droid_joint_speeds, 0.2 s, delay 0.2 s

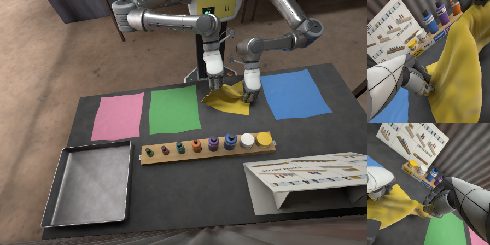R joints 92 52 -74 100 -114 77 -109, 648 -80 139, 1 0 -100, 100 0 1, 3, tips 18 44 134, 25 59 136, 6 67 134, -11 57 131. L joints 59 37 -62 113 33 -91 79, 658 64 20, 2 0 -100, -100 0 -2, 0, tips 17 -40 135, 25 -53 136, 7 -53 136, -11 -51 131. Torso joints 637. Base. Camera 1176 -189 759, -50 -7 -86, 7 99 -12

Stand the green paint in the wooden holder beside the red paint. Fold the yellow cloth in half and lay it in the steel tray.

[0.01, 0.00, 0.00, 0.00, 0.01, 0.00, 0.00, 1.00, 0.000, 0.000, 0.000, 0.000, 0.000, 0.000, 0.000, 0.000, 0.000, 0.000, 0.000, 0.000, 0.04, 0.05, 0.04, 0.03, 0.10, -0.03, -0.08, 1.00, 0.000, 0.000, 0.000, 0.000, 0.000, 0.000, 0.000, 0.000, 0.000, 0.000, 0.000, 0.000, 0.000, 0.000, 0.000, 0.00]
